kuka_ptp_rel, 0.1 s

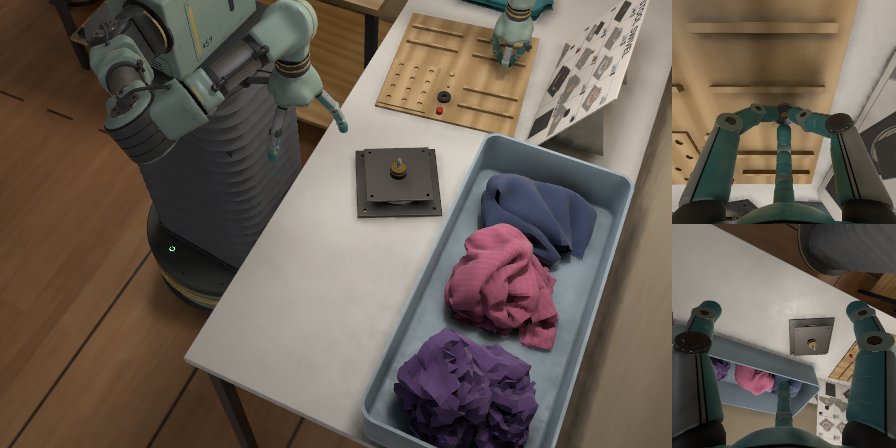R joints 116 38 -85 102 -114 133 110, 444 -181 1117, 0 0 -100, 0 100 0, 142, tips 0 -82 147, 71 41 147, -71 41 147. L joints 85 41 -96 38 -114 97 11, 612 477 823, 0 0 -100, 72 69 0, 14, tips 0 14 146, 14 -8 145, -13 -8 146. Torso joints 312. Base. Camera 987 -871 2110, -31 46 -83, 84 54 -2

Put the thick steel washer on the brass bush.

L: PTP_REL {A1 0.50, A2 0.81, A3 0.00, A4 4.70, A5 -0.76, A6 0.24, A7 4.09}
L: GRIP(0.1)
